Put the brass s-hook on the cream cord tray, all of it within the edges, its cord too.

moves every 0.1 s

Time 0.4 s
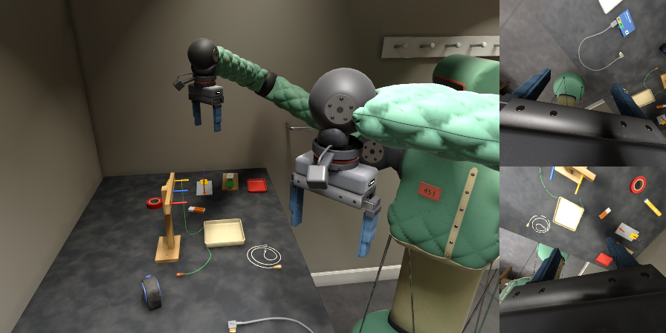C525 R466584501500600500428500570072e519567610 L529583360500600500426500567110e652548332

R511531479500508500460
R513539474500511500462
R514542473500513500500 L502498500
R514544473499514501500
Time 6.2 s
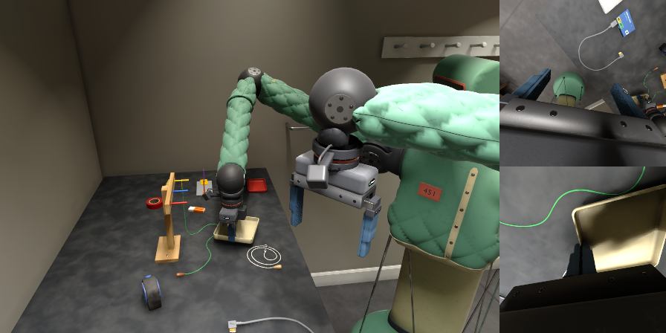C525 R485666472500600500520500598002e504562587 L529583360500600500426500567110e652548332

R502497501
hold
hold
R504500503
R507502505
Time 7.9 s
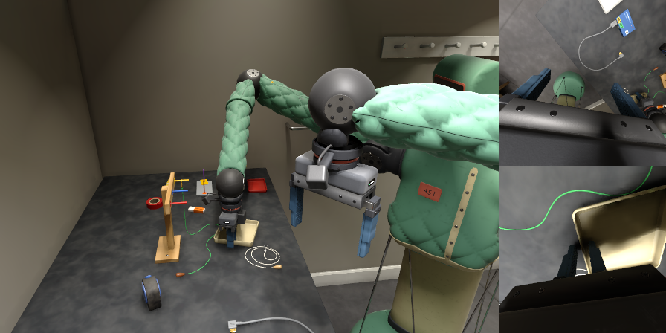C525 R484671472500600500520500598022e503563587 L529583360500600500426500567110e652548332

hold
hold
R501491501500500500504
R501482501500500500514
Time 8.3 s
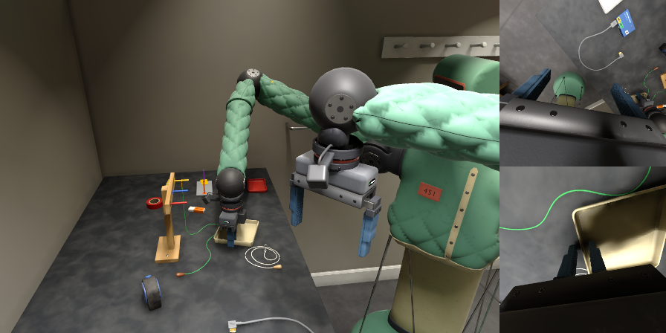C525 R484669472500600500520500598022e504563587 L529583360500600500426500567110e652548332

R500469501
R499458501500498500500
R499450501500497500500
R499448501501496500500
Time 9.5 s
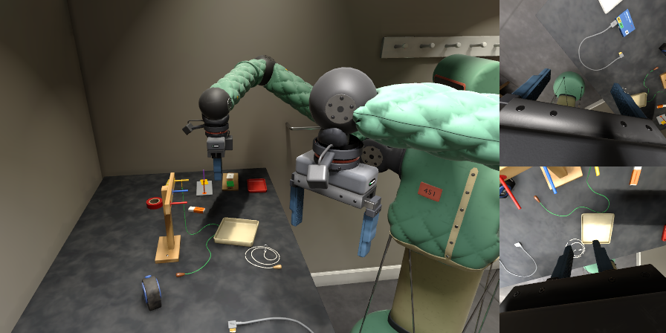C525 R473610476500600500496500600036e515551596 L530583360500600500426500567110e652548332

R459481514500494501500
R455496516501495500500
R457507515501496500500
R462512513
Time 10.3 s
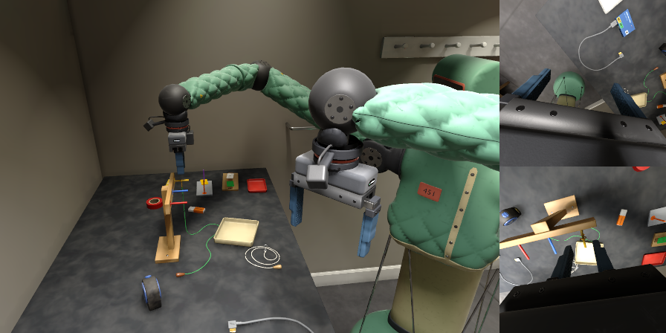C525 R446612485500600500488500599036e511556594 L530583360500600500426500567110e652548332

hold
hold
R501504501
R501510501500500500494
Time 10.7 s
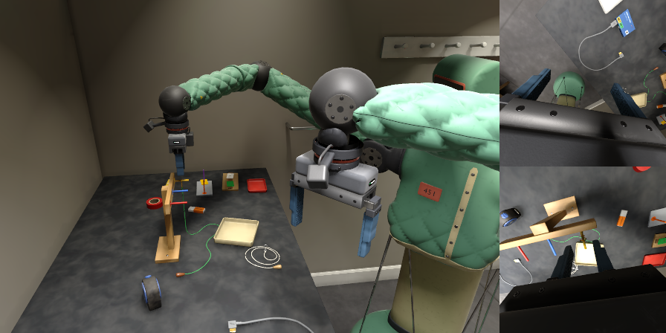C525 R446613485500600500488500599036e511556594 L530583360500600500426500567110e652548332

R501515501
R501518501
R502518501500500500495
R502513501
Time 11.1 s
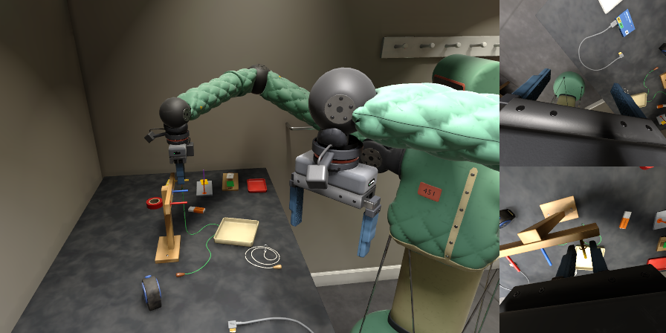C525 R445622485500600500488500599025e510559595 L529583360500600500426500567110e652548332

R502506501
hold
R502498500
R502498500500500500494
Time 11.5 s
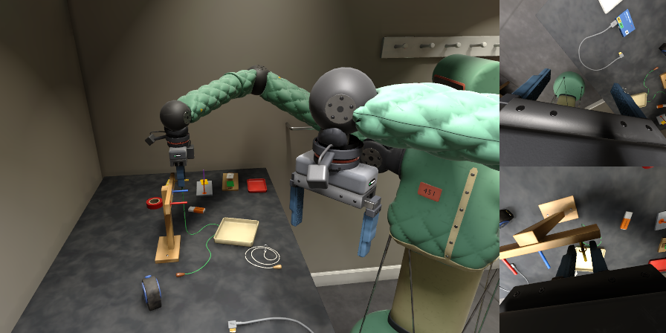C525 R445623485500600500488500599019e510560595 L530583360500600500426500567110e652548332

hold
R502498501500500500494
hold
R502498501500500500496
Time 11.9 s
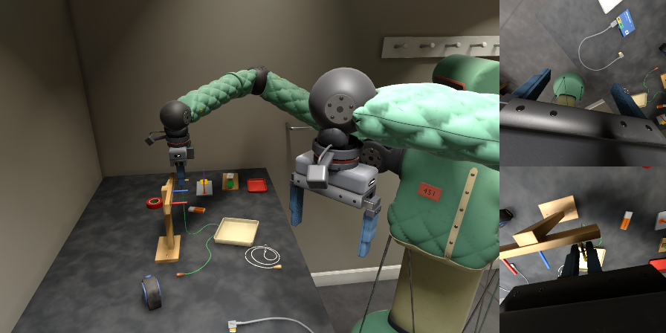C525 R445623485500600500488500599014e510561595 L529583360500600500426500567110e652548332

hold
R501498500500500500496
R501498500500500500504
hold
R502498501
hold
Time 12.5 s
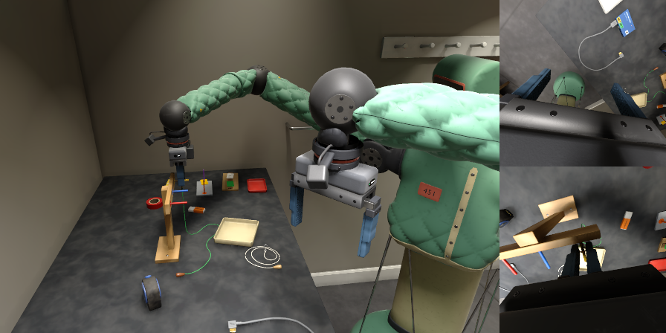C525 R445623485500600500488500599013e510560595 L529583360500600500426500567110e652548332

hold
hold
R504496501
R508496501500500501500
R512496502
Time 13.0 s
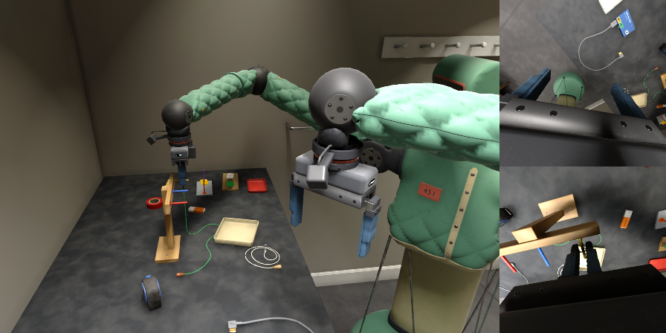C525 R447622485499600500488500599013e510561596 L529583360500600500426500567110e652548332

R516497503
R520497503
R522495502
R521489498
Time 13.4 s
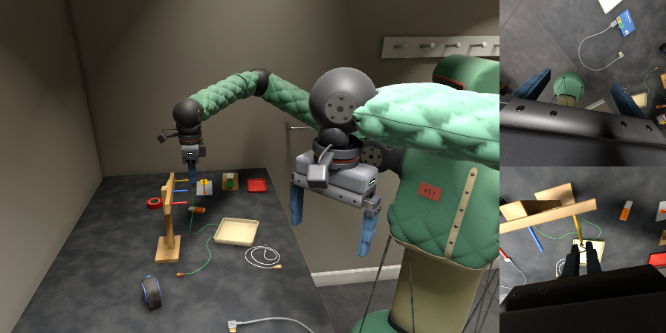C525 R455621486499600500488500599013e512563600 L530583360500600500426500567110e652548332

R519482494
R515470489
R513459485
R511452482
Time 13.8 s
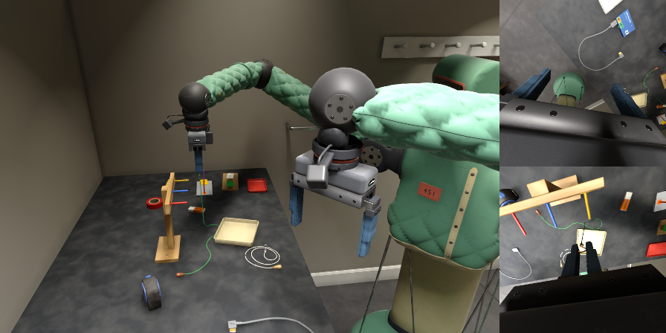C525 R461607480499600501488499599013e514555597 L529583360500600500426500567110e652548332

R509450480
R507449477
R505451476
R505450474
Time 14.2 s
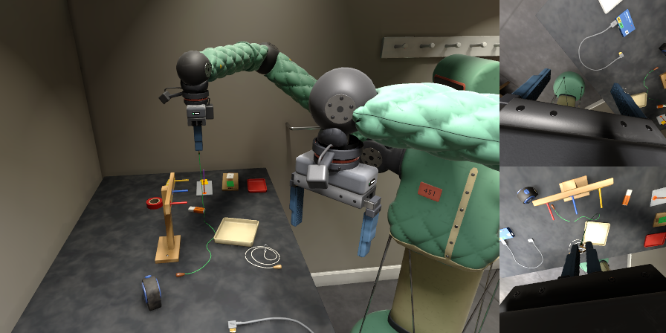C525 R463585470500600501488499599013e517539587 L529583360500600500426500567110e652548332

R504450474
R503450474
R503449474
R502451475
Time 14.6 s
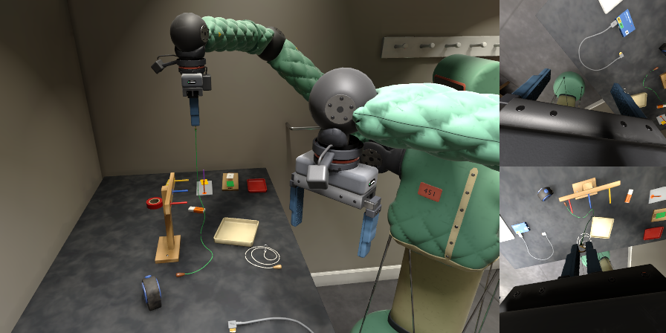C525 R463566460500600501487499599013e520525573 L530583360500600500426500567110e652548332

R501450476
R501451478
R502450479
R502451482
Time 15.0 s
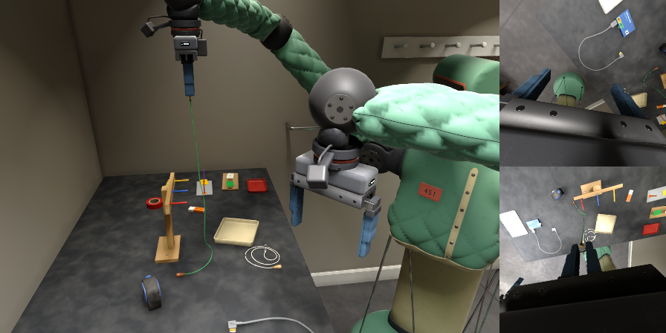C525 R463542448500600500488500599013e524514559 L529583360500600500426500567110e652548332

R502450486
R501451490
R502450494
R503450500
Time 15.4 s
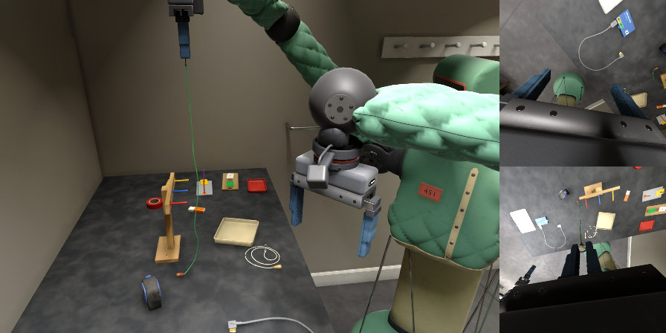C525 R463521444500600500488500599013e528507548 L529583360500600500426500567110e652548332

R503451506
R504457513
R506462519
R509472525
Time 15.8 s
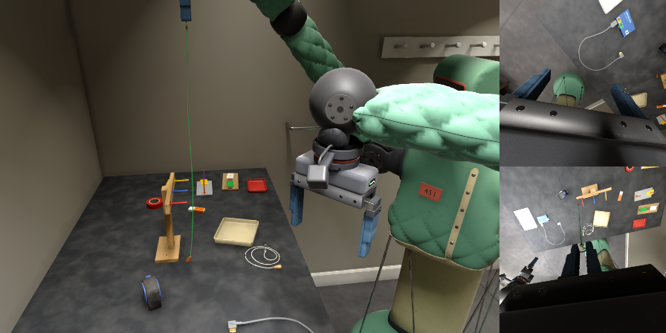C525 R464503451500600500488500599013e532503544 L530583360500600500426500567110e652548332

R512480528
R516489529
R520495530
R523499531
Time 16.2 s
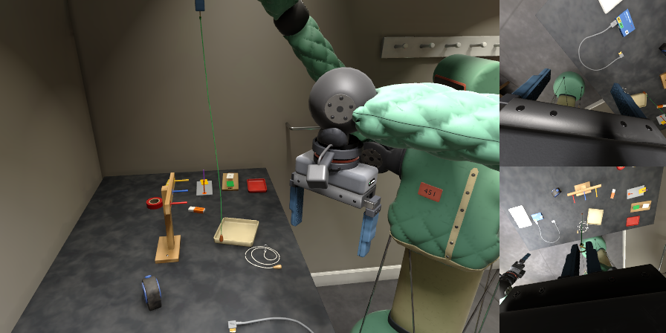C525 R471500464499600500487500599013e536503555 L530583360500600500426500567110e652548332

R524501532
R524504532
R521506530e504509527
R517506529e505507524
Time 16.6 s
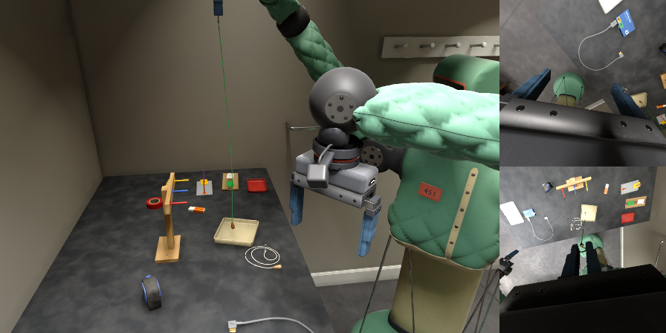C525 R480503478499600500488500599013e540506571 L530583360500600500426500567110e652548332

R514505527e505507521
R511504523e504506516
R507502518e502504510
R504500510e499501502
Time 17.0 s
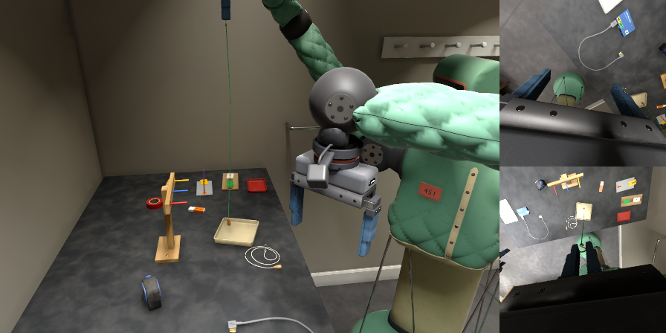C525 R483505487499600500488500599013e543509582 L530583360500600500426500567110e652548332

hold
hold
hold
hold
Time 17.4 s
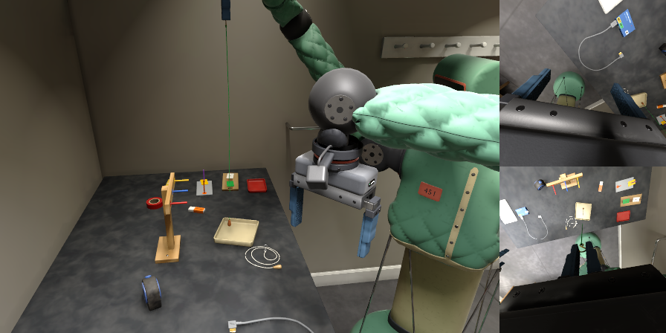C525 R483505487500600500488500599013e544509582 L529583360500600500426500567110e652548332

hold
R503498501
R504498500
hold
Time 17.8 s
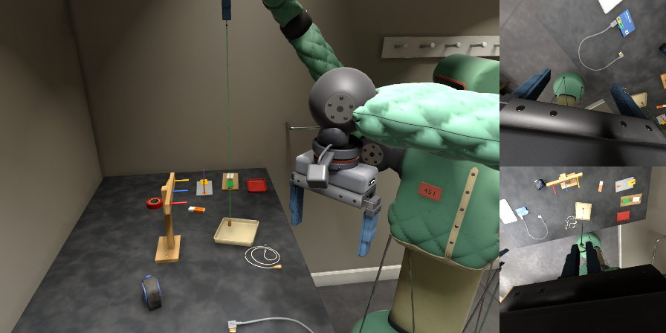C525 R484505487500600500488500599013e544509582 L529583360500600500426500567110e652548332

hold
hold
hold
hold
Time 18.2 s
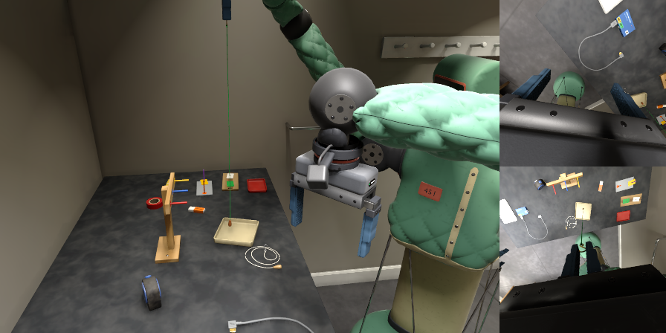C525 R484505487500600500488500599013e544509582 L530583360500600500426500567110e652548332

hold
R502504500
R501510500
R499518499
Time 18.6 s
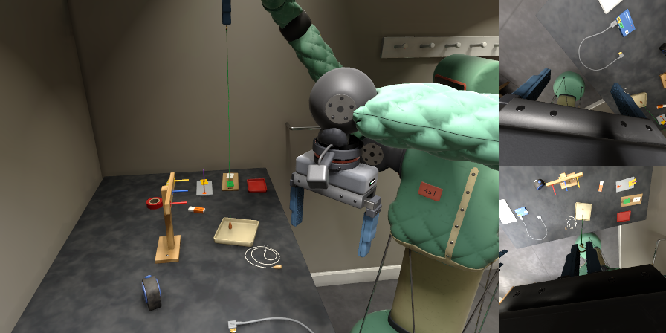C525 R483508487499600500488500599013e543510583 L530583360500600500426500567110e652548332

R497525496
R500528489
R507527483501500500500
R518528481502500501500
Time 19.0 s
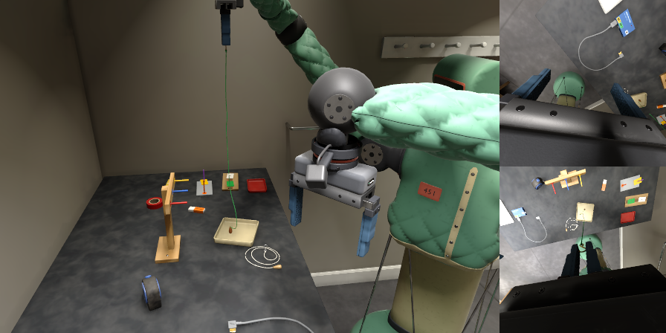C525 R484521481499600502488498599013e540513585 L529583360500600500426500567110e652548332

R529527484
R537527497501500500500
R537527512501500500500e503511519
R528528527502500500500
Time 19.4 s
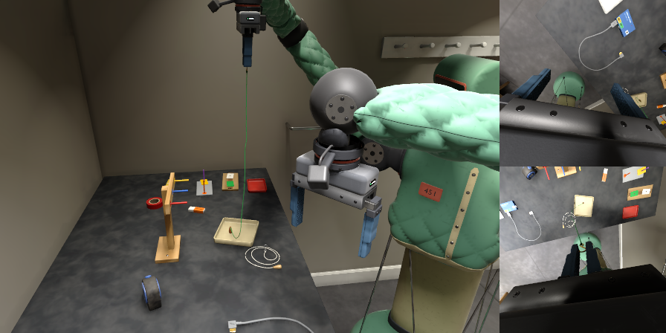C525 R498534482498600504488496599013e542516592 L530583360500600500426500567110e652548332

R516528536502500499500e505518528
R499529538502500499500e510513524
R485528534503500500500e515504517 L501500499
R474527525503500501500e504504507
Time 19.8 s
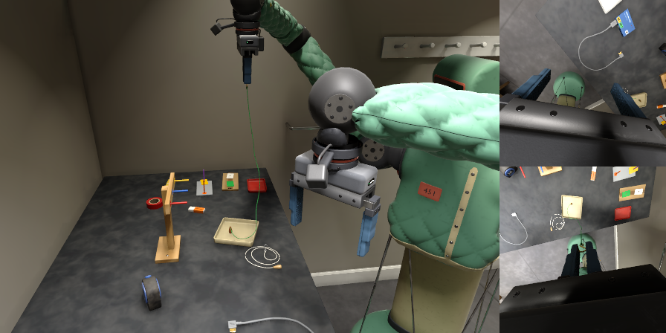C525 R495548498499600507488493599013e548523605 L529583361500600500426500567110e652548332

R467526514503500501500e487508498
R462529502503500501500
R463529489
R471527476502500501500
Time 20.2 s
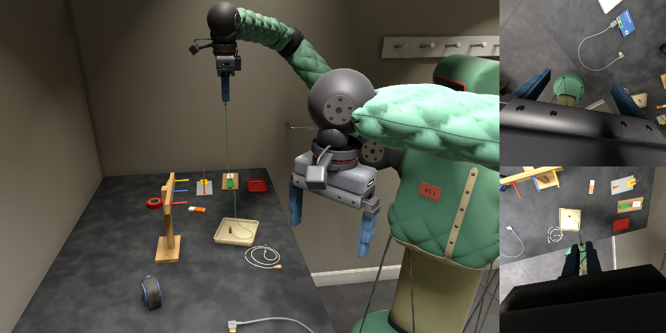C525 R479561496499599511488489599013e541526602 L529584360500600500426500567110e651548332

R481527467502500501500 L503498500
R496526462502500501500e481486463
R508527461e485486464
R522527465500500501500
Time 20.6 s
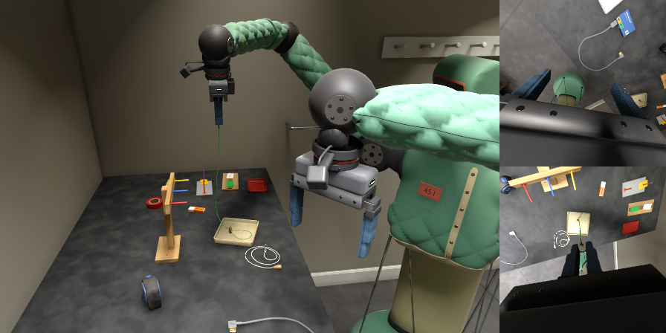C525 R476572482498599514488486598013e534521589 L529583360500600500426500567110e652548332

R531528474500500501500
R538527487
R541528499 L501498502
R538527514
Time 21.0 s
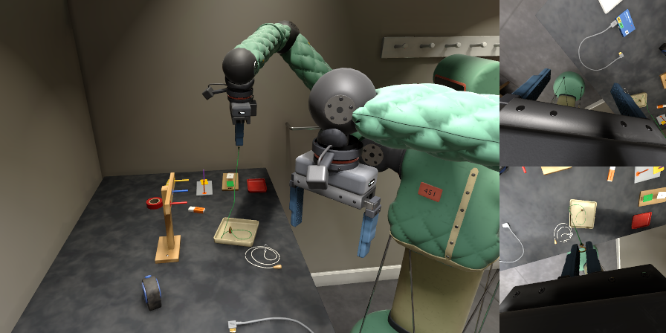C525 R493587477497599514488485598013e534520588 L529583360500600500426500567110e652548332

R532528524500500499500e501516521
R520528533e501521526
R508527537
R494528536
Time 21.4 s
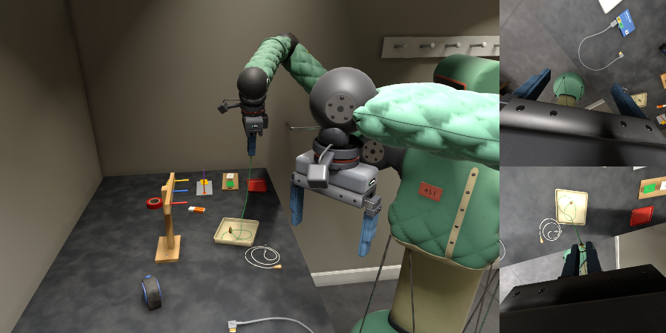C525 R499600491498599514488486598013e536531603 L530583361500600500426500567110e652548332

R482528532
R472527522e489521507
R466527511e484514496 L502499499
R465528498
